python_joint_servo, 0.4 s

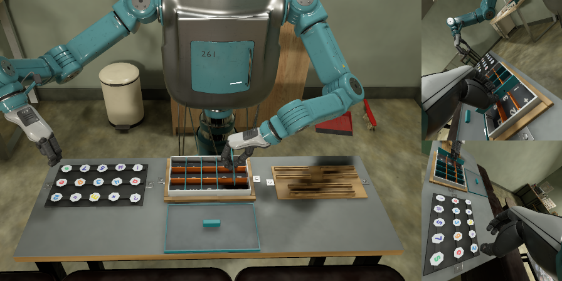R joints 45 54 -1 81 78 -93 -44, 520 -452 138, 0 0 -100, 71 71 0, 33, tips 15 23 125, 24 70 125, 7 70 125. L joints 58 25 -51 94 83 -70 -44, 481 22 60, 1 -18 -98, 3 98 -18, 0, tips 17 -44 122, 22 -56 124, 5 -55 126. Torso joints 255. Base. Camera 1209 -75 784, -75 3 -66, 3 100 1
right.servo_j([0.783, 0.934, -0.024, 1.415, 1.363, -1.626, -0.769])
right.gripper.move(0.033)
right.move_thumb(0.015, 0.023, 0.125)
right.move_index(0.024, 0.070, 0.125)
right.move_middle(0.007, 0.070, 0.125)
left.servo_j([1.009, 0.445, -0.892, 1.636, 1.454, -1.227, -0.764])
left.gripper.move(0.000)
left.move_thumb(0.017, -0.044, 0.122)
left.move_index(0.022, -0.056, 0.124)
left.move_middle(0.005, -0.055, 0.126)
torso.move(0.255)
base.move(0.000, 0.000, 0.000)

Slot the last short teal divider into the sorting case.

right.move_thumb(0.015, 0.023, 0.124)
left.servo_j([0.985, 0.455, -0.887, 1.649, 1.442, -1.193, -0.808])
left.move_thumb(0.017, -0.061, 0.114)
left.move_index(0.021, -0.046, 0.120)
left.move_middle(0.005, -0.048, 0.123)
